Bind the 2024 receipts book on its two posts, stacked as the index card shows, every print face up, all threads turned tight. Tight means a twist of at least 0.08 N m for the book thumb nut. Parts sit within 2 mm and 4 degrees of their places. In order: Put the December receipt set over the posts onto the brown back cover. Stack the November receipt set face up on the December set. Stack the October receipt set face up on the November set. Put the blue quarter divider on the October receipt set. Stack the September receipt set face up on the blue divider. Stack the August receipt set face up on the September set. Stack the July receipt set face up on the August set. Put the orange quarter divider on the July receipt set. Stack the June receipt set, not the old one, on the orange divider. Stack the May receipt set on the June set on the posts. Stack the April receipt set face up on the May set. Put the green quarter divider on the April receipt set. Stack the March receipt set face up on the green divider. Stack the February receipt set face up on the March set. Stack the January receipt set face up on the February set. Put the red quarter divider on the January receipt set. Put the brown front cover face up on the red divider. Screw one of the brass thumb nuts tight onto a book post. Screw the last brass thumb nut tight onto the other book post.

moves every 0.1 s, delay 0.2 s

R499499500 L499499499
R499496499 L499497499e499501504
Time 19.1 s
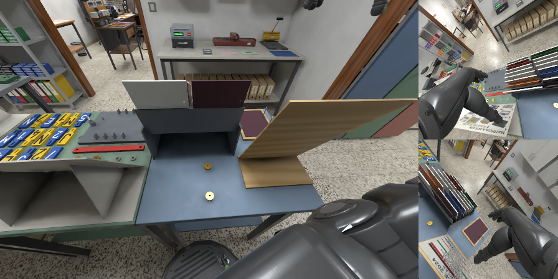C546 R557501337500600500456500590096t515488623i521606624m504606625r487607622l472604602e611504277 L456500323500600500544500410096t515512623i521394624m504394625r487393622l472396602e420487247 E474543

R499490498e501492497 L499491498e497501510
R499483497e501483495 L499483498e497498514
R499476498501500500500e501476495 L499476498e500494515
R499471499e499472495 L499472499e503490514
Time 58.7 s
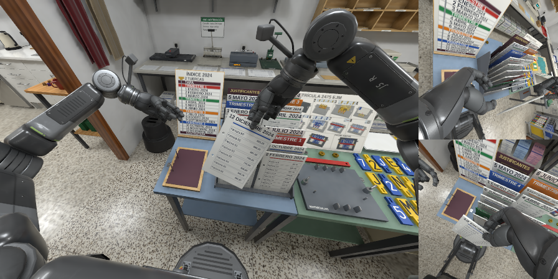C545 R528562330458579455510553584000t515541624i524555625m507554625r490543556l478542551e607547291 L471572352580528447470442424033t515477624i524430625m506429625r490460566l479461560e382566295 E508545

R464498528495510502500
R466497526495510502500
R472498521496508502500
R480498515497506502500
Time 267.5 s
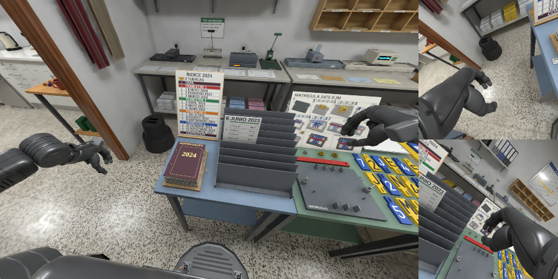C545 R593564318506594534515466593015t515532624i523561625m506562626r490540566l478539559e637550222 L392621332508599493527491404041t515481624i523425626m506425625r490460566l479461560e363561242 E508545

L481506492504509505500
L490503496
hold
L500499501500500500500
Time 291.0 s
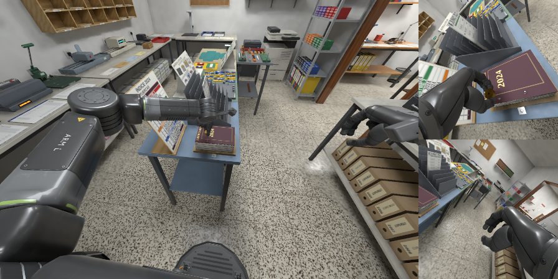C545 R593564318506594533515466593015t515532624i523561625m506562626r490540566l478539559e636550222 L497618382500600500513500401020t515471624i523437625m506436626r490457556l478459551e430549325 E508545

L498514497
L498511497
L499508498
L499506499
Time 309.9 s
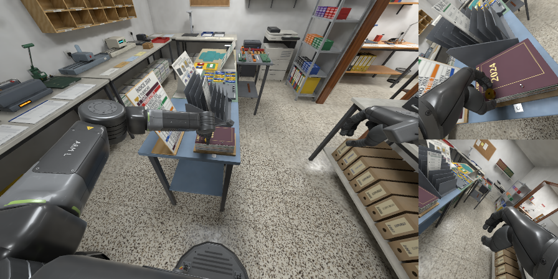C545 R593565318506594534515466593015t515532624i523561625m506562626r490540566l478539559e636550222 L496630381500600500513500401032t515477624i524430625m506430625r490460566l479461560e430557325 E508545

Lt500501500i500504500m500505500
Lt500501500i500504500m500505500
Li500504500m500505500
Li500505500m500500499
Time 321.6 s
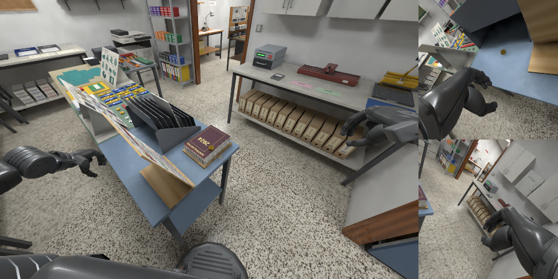C545 R593564318506594534515466593015t515532624i523561625m506562626r490540566l478539559e637550223 L383626335500600500502500400041t515482624i524426625m506425625r490460566l478461560e363558236 E508545

L516507541500520501500
L518507542500520501500
L519508541500519500500
L519508540501518500500
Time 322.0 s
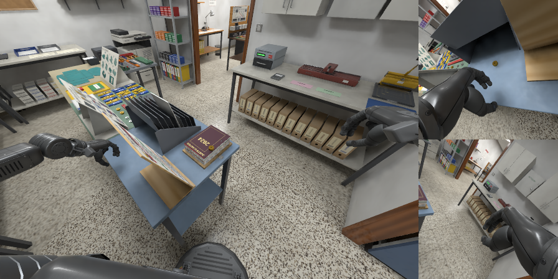C545 R593564318506594534515466593015t515532624i523561625m506562626r490540566l478539559e637550222 L389628350500600500475500403041t515482624i524426625m506425625r490460566l478461560e363555253 E508545

L518509539501517500500
L517509537500515500500e518500545
L517509535500514500500e521502545
L517508533501513501500e522506541
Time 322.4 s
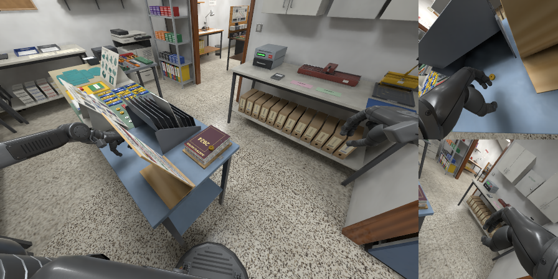C545 R593564318506594534515466593015t515532624i523561625m506562626r490540566l478539559e637550222 L396632366500600500452500412041t515482624i524426625m506425625r490460566l478461560e368555274 E508545

L517508531501513501500
L515507528500511500500
L513506524500509500500
L508503514501506500500
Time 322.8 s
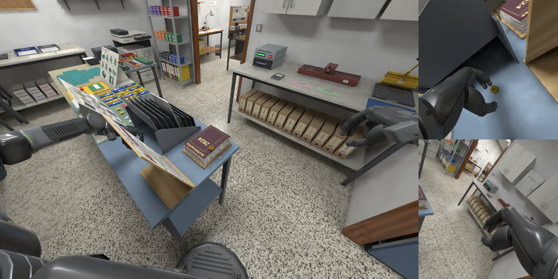C545 R593565318506594534515466593015t515532624i523561625m506562626r490540566l478539559e637550222 L403636379500600500436499423041t515482624i524426625m506425625r490460566l478461560e377557290 E508545

L503501505501502500500
hold
hold
hold
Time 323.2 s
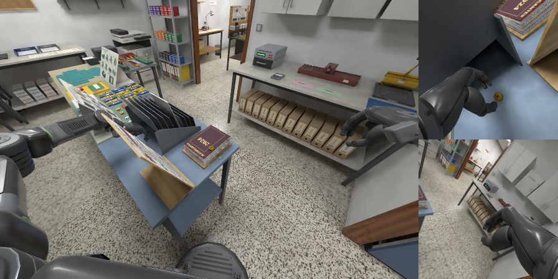C545 R593565318506594533515466593015t515532624i523561625m506562626r490540566l478539559e637550222 L405638385500600500431500427041t515482624i524426625m506425625r490460566l478461560e383561297 E508545

hold
hold
L500498499
L500498498
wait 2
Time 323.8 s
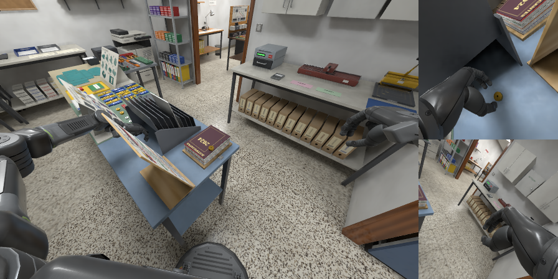C545 R593565318506594534515466593015t515532624i523561625m506562626r490540566l478539559e637550222 L405637384500600500432500427041t515482624i524426625m506425625r490460566l478461560e383561297 E508545

hold
L500509500
L500519500
L501523499
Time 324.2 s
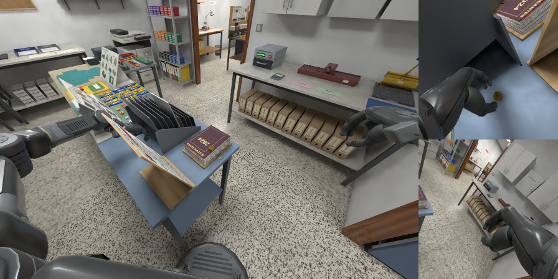C545 R593565318506594534515466593015t515532624i523561625m506562626r490540566l478539559e637550222 L405637384500600500432500427041t515482624i524426625m506425625r490460566l478461560e383561297 E508545

L501518500
L500516499
L500514499
L501509499
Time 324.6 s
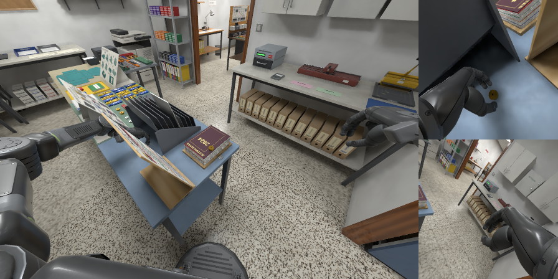C545 R593565318506594534515466593015t515532624i523561625m506562626r490540566l478539559e637550222 L405645384500600500432500427041t515482624i524426625m506425625r490460566l478461560e385565298 E508545

hold
hold
L501500499t500497500i500502500m501503500
Lt500492500i500508500m500508500
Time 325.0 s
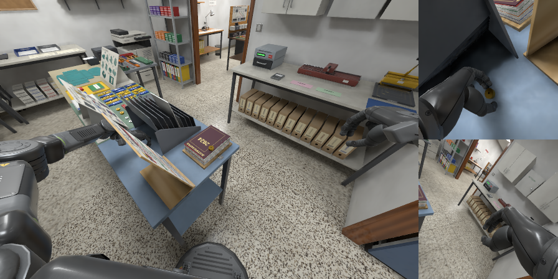C545 R593565318506594534515466593015t515532624i523561625m506562626r490540566l478539559e637550222 L405649384500600500432500427041t515482624i524426625m506425625r490460566l478461560e386568299 E508545

L501500499t500488500i500511500m500511500
Lt500498500i500501500m500501500
Lt501491498i499503499m500503498r500500498l501500498
Lt501485496i499506498m500507497r500500497
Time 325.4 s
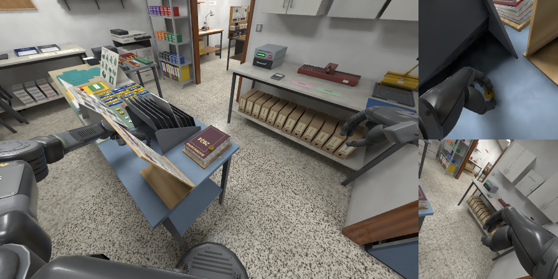C545 R593565318506594534515466593015t515532624i523561625m506562626r490540566l478539559e637550222 L406649384500600500432500427025t515474624i524434625m506434625r490460566l478461560e386568299 E508545

Lt502484496i499509498m500509498r500500497l501499497
Lt501488497r500500497l501499497
Lt500493499i500504500m500505499r500500497
L500498499t500492498r500500497l500500498
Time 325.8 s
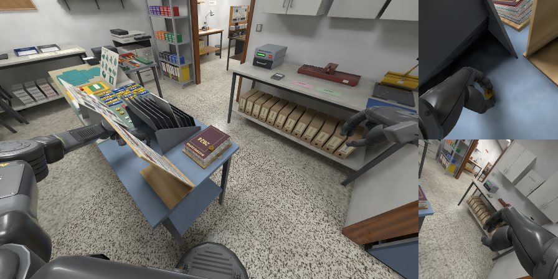C545 R593565318506594534515466593015t515532624i523561625m506562626r490540566l478539559e637550222 L406649384500600500432500427021t515470623i523435625m506435625r490460563l479461557e386568299 E508545

L500489499t500491498r500500497l500500498
L500479499t500491498l500500498e494486498
L499471498t500490498i499505499m500506498r500499497l500499498e492480496
L496469494500499500500l500499498e488482489
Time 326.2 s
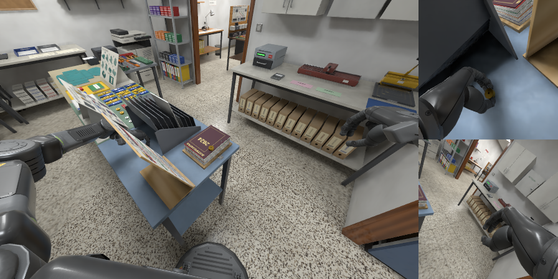C545 R593565318506594533515466593015t515532624i523561625m506562626r490540566l478539559e637550222 L406647384500600500432500427021t515471624i524435625m506435625r490460559l479460554e385567299 E508545

L489473481500494500500e479480477
L481480467500490500500e471482462
L475485457500487500500t501490497r500499499l500499499e468484451
L473487455500486499500t501488497i499505498m499507498
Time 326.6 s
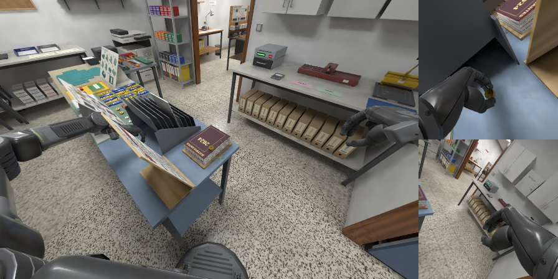C545 R593565318506594533515466593015t515532624i523561625m506562626r490540566l478539559e637550222 L404637381500600500434500425021t515471624i524435626m507435625r490459557l478459552e380559294 E508545

L474488454500486499500t501486496i499506498r500498499
L475488455499486500500t501485496i499507498m500508497
L477489455499484500500
L479489456499482500500
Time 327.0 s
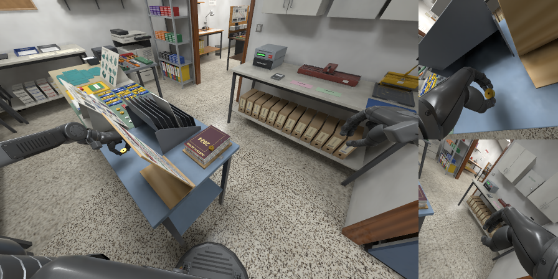C545 R593564318506594534515466593015t515532624i523561625m506562626r490540566l478539559e637550222 L392631361500600501451501413020t515471624i523436625m506436625r490458556l478458551e368554273 E508545

L482490458500482500500
L486491463500482500500e498508452
L490493467499481500500e500507459
L494494472499481500500
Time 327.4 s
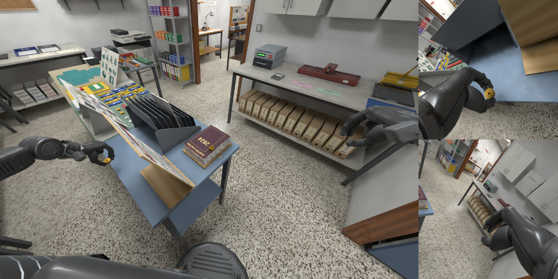C545 R593564318506594534515466593015t515532624i523561625m506562626r490540566l478539559e637550222 L384627344500600501474501403020t515471624i523436625m507436625r490457556l478458551e363556250 E508545

L497495476499482500500
L499497480499483500500
L500497484499486500500
L501497489500490500500
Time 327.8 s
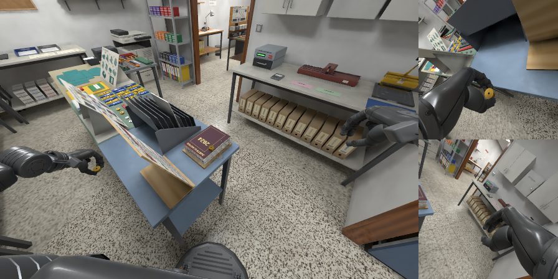C545 R593564318506594534515466593015t515532624i523561625m506562626r490540566l478539559e637550222 L381625332500600500500500400020t515471624i523436625m507436625r490457556l478458551e363558235 E508545

L501498495500495500500
Lt501490497i500504499m499506498
hold
hold
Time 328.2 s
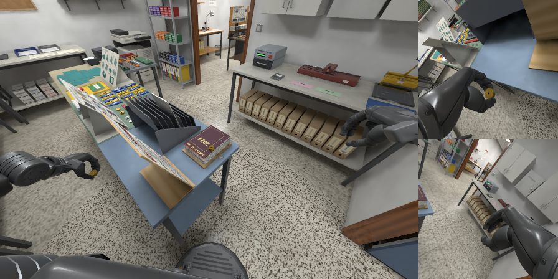C545 R593564318506594534515466593015t515532624i523561625m506562626r490540566l478539559e637550223 L381624328500600500512500401020t515471624i523436625m507436625r490457556l478458551e364558230 E508545

hold
hold
hold
L501500501
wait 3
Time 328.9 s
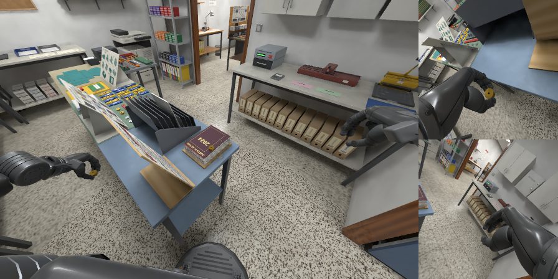C545 R593564318506594534515466593015t515532624i523561625m506562626r490540566l478539559e637550222 L381624328500600500512500401020t515471624i524436625m506436625r490457556l478458551e364558230 E508545

B500498502
B500494506
B501487513
L503498501 B502480520
B502472527
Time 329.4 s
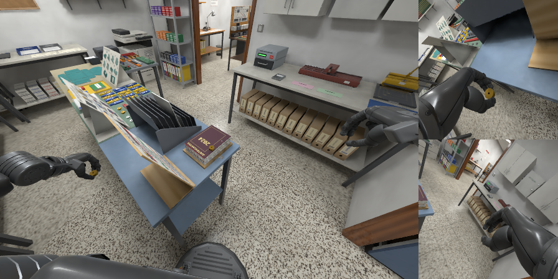C545 R593564318506594534515466593015t515532624i523561625m506562626r490540566l478539559e637550222 L382625328500600500512500401020t515471624i524436625m506436625r490457556l478458551e365558231 E508545

B503466533
B504460540
B504454545
B505449551
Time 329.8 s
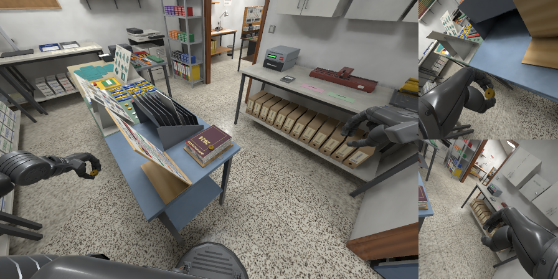C545 R594564318506594534515466593015t515532624i523561625m506562626r490540566l478539559e635551220 L382624328500600500512500401020t515471624i524436625m506436625r490457556l478458551e363558233 E508545

B506445555
B506441559
B507438561
B508435564
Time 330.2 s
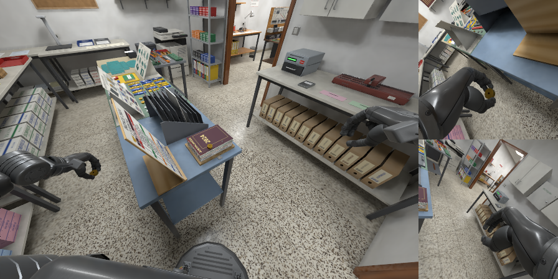C544 R593564318506594534515466593015t515532624i523561625m506562626r490540566l478539559e634551220 L382624328500600500512500401020t515471624i524436625m506436625r490457556l478458551e362558234 E508545

B508433566
B508432568
B508433567
Lt499490498i499505499 B507433566
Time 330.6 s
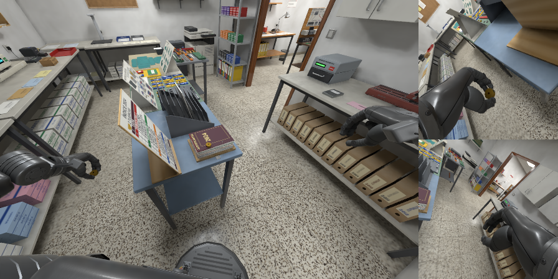C544 R593564319506594534515466593015t515532624i523561625m506562626r490540566l478539559e633550220 L382624328500600500512500401020t515471624i524436625m506436625r490457556l478458551e361558235 E508545

B507434565
B507436564
B507439561
B507442558
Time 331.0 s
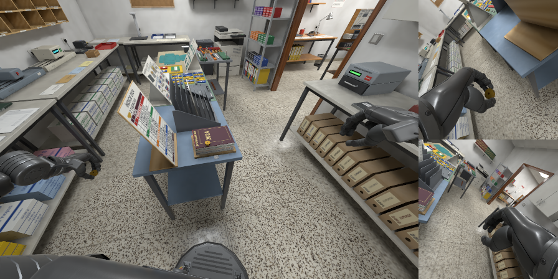C544 R593564319506594534515466593015t515532624i523561625m506562626r490540566l478539559e633550220 L381624328500600500512500401021t514471624i524436625m506436625r490457556l478458551e361558234 E508545

B506447553
B505451548
Lt501491498i499503499m501505498 B504457543
B503463537
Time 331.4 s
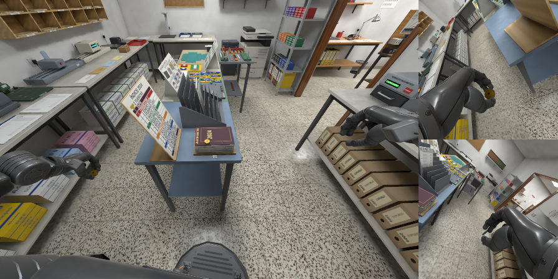C545 R593565319506594534515466593015t515532624i523561625m506562626r490540566l478539559e633550221 L381624328500600500512500401020t514471624i524436625m506436625r490457556l478458551e361558233 E508545

B503469531
B502475524
Lt501490497i499504499 B501481518
B500489511
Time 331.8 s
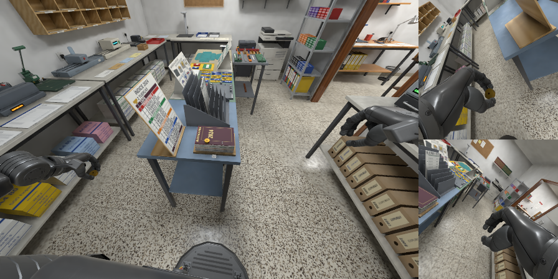C544 R593564318506594534515466593015t515532624i523561625m506562626r490540566l478539559e635550222 L381624328500600500512500401021t515471624i523436625m507435625r490457556l478458551e362558232 E508545

hold
Lm499506498
hold
hold
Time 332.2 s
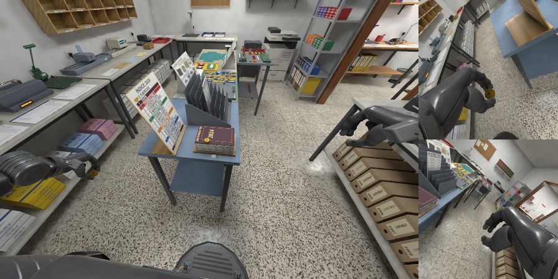C545 R592564318506594534515466593015t515532624i523561625m506562626r490540566l478539559e636550223 L381624328500600500512500401021t515471624i523436625m507435625r490457556l478458551e363558230 E508545

hold
hold
hold
hold
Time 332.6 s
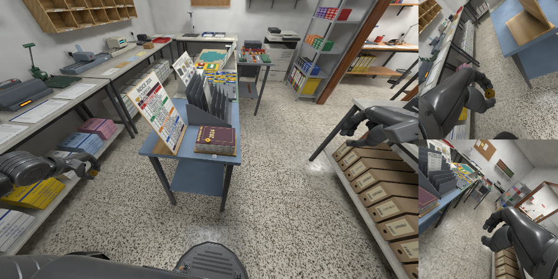C545 R593564318506594534515466593015t515532624i523561625m506562626r490540566l478539559e637550222 L381624328500600500512500401021t515471624i523436625m506436625r490457556l478458551e364558230 E508545

hold
L513498506
L527497511
L541495516t501489497m500506497
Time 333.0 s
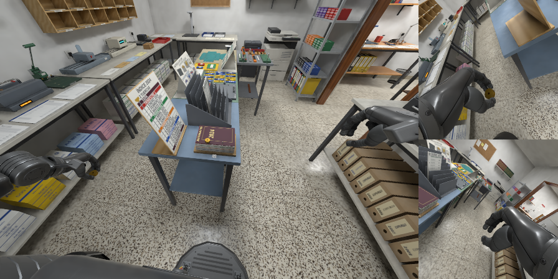C545 R593564318506594534515466593015t515532624i523561625m506562626r490540566l478539559e637550222 L382624328500600500512500401021t515471624i523436625m506436625r490457556l478458551e364558230 E508545

L547495518t500490498
L551495520
L552495520
L552494520t500489497
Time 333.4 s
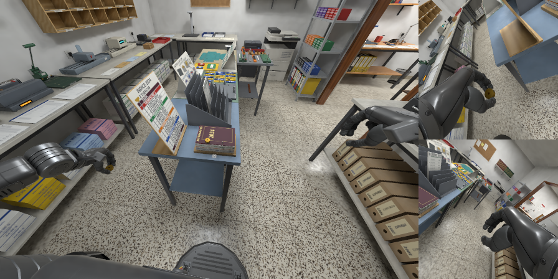C545 R593564318506594534515466593015t515532624i523561625m506562626r490540566l478539559e637550222 L398623334500600500512500401021t515471624i523436625m506436625r490457556l478458551e363557241 E508545

L552494520t500488497i500505499m500506498
L552495520
Re501500500 L552495520t500490497i500504499e519489559
L550494520t501489497e525488558
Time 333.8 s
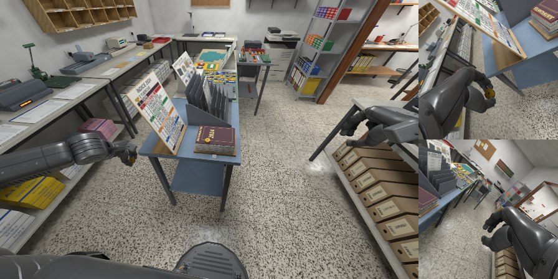C545 R593564318506594534515466593015t515532624i523561625m506562626r490540566l478539559e637550222 L419621342500600500512500401021t515471624i523436625m506436625r490457556l478458551e365554262 E508545

L549494519500499500500m500506498
L548495518t500490497
L548494518
L547494518e536492543
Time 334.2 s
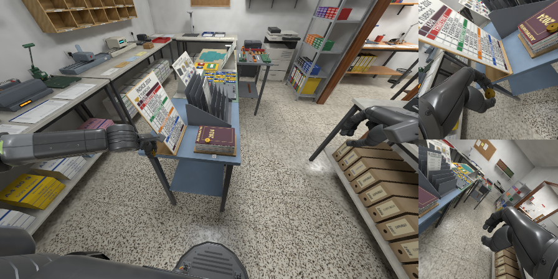C545 R593564318506594534515466593015t515532624i523561625m506562626r490540566l478539559e637550222 L440619350500600500513500401021t515471624i524436625m506436625r490457556l478458551e374550285 E508545

L547495517
L546495517501500500500
L545495516
L545494516e542496529
